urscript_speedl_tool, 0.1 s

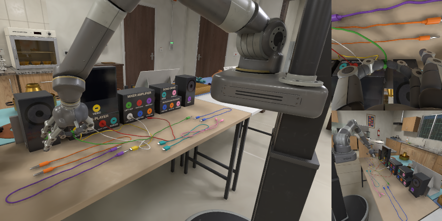R -365 347 680, -27 87 41, -81 3 -59, 5, tips 0 -19 158, 30 95 177, 0 9 162, -30 94 177. Base. Camera 437, 1 32 95, 100 -4 0

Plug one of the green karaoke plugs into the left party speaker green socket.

speedl(in_tool([0.003, 0.188, 0.085, -0.34, -0.01, -0.18]), a=5)
rq_move(255)
set_thumb([0.000, 0.000, 0.000])
set_index([0.000, 0.000, 0.000])
set_middle([0.000, -0.005, -0.010])
set_ring([0.000, 0.000, 0.000])
set_base([0.000, 0.000, 0.00])
